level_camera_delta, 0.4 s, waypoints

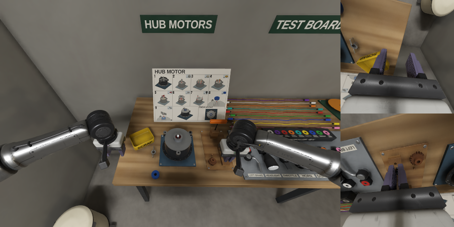R 248 550 272, 0 100 0, -100 0 1, 8. L -228 514 280, 0 100 0, -100 0 1, 48. Base. Head 0 46. Camera 613, 0 72 70, 100 0 0

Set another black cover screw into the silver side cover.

R422451500500500500492 L500500501501499500500 B500499500
